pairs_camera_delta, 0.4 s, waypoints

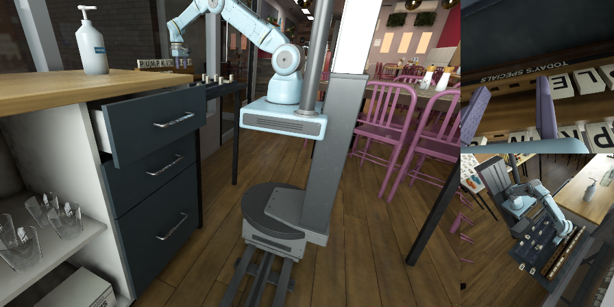R -298 -502 1248, -3 91 42, -44 37 -82, 58. Base. Camera 982, 3 -91 -42

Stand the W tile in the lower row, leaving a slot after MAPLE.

position x=+148 y=+6 z=+56 rotation rx=+0.2 ry=+3.1 rz=+1.3
